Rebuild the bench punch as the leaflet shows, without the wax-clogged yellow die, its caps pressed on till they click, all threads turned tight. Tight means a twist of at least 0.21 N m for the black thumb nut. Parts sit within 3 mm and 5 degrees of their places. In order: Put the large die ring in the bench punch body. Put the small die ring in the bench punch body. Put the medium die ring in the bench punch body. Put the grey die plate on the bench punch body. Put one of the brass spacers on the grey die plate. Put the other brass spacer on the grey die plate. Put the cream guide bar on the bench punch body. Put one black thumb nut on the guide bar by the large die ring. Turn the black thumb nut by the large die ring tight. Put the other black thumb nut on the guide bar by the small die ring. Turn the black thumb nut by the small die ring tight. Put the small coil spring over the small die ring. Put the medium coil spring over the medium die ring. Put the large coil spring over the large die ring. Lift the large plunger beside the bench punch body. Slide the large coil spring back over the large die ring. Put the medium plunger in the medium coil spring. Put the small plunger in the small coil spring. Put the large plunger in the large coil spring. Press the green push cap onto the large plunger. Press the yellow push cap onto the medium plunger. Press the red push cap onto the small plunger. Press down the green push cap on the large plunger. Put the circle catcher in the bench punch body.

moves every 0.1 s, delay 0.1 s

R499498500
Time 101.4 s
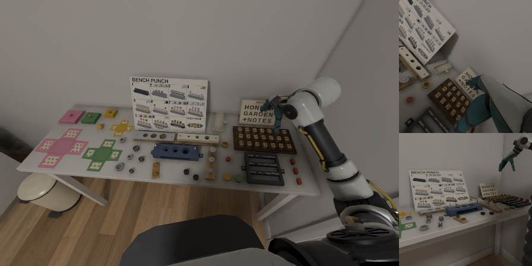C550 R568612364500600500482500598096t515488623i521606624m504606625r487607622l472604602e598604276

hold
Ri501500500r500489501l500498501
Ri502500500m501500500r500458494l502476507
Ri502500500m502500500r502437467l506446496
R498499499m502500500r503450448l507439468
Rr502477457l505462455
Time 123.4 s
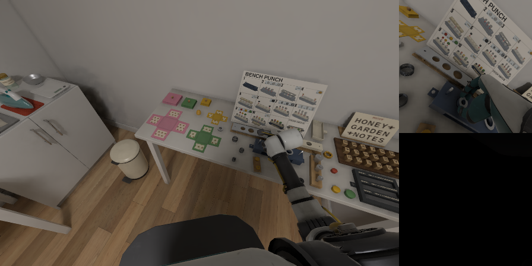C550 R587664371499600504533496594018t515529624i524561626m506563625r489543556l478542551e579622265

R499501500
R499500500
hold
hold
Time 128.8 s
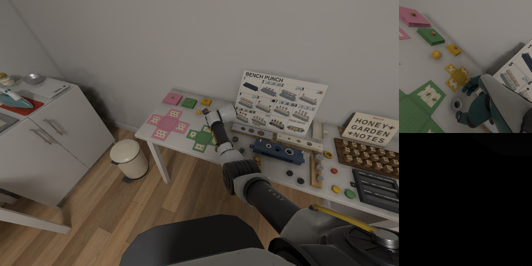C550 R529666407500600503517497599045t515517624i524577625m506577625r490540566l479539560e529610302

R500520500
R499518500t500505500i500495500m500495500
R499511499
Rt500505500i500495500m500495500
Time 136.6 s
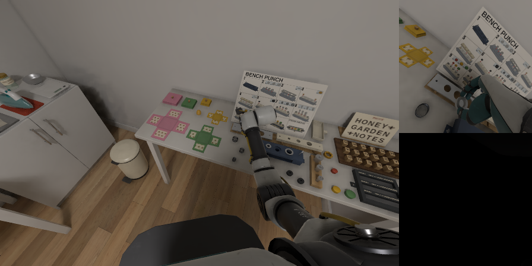C550 R570654389501600503534496594014t516532623i523560625m506562624r490541557l479540552e557622286

R546491462m500496499r500501499
R546495461t498495503i501500502m500499502r500499509l500498509
R537498469t499495503i501500501m500499502
R520500482t499497502i501498501m500499502
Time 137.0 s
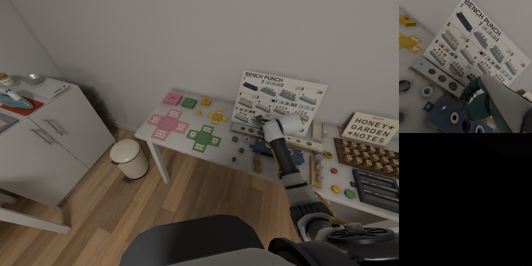C550 R587651376501600503534497594001t516540622i523555624m506558623r490541558l478541553e579620272

Rt500503501i500495500m500496501
R498498500t500504500m500495500l501500500
Rt500505500m500495500
Rt500505500m500496500
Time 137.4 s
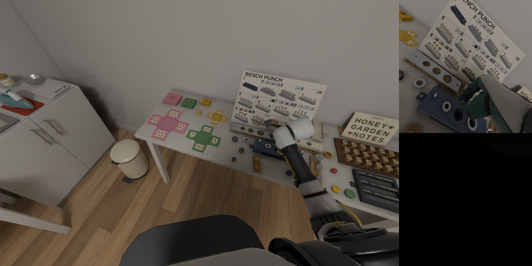C550 R592652372501600503534497594000t515538624i524552626m506555626r490541566l478539560e586618267

Rt501505499i499497499m500498499
R498498500500499500500t501504498i500498499r500500499l500500499
R495496501500496500500t500494500i501506501m500508500r500499500
R492496503500492500500t500483500i501518501m500516500l500499500
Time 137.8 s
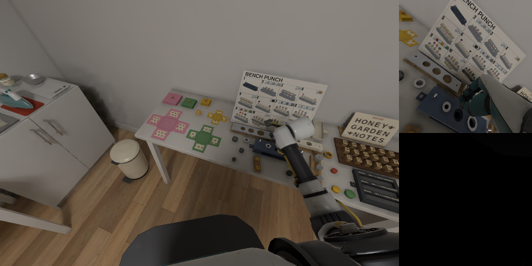C550 R592652372501600503533497594000t515541624i523551625m506552625r490541566l479539559e586617268

R489496505500486500500t500478501i500520501m500521501r500500501l500500501
R486498507500482500500t500483500i499517499m500516500
R484499508500479500500i499510499m500509500
R483499508501479500500
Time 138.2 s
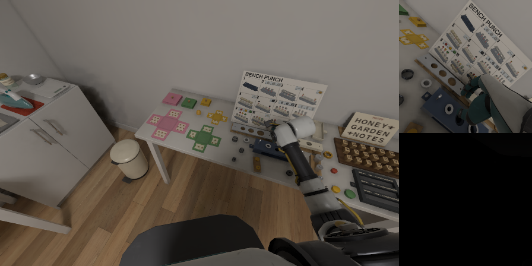C550 R589651373501600503518497598034t515522625i524570626m506572626r490540566l479539560e587617269

R483499508501479500500
R483499508500479500500
R483499509500479500500
R483499508500479501500
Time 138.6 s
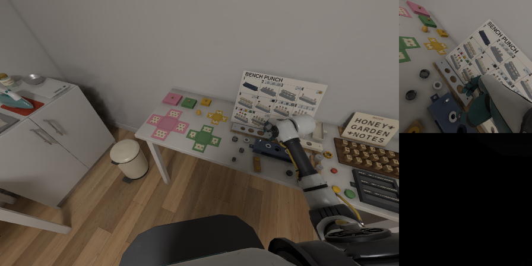C550 R582651377500600503491497600041t515519624i523575625m506575625r490540566l479539560e586616272

R483499508500479501500
R483499508500479500500
R484500508500479500500
R485501507500479500500
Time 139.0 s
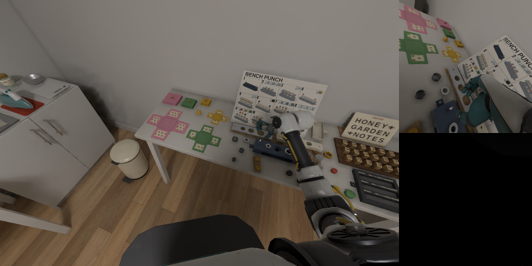C550 R576652380499600503464497593041t515519624i523575625m506575625r490540566l479539560e584615278

R486501507500479500500
R486501506500479500500
R487502506500479500500
R488503505500479500500
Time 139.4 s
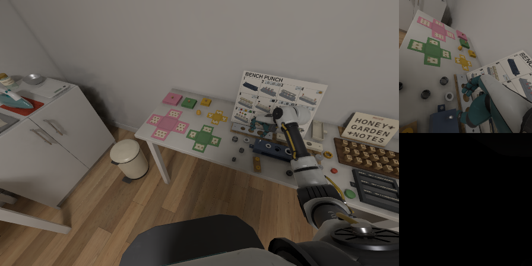C550 R571653383498600502440497580041t515519624i523575625m506575625r490540566l479539560e580613285

R489504504500479500500
R489507505500481500500
R486518506500487500500
R485526507
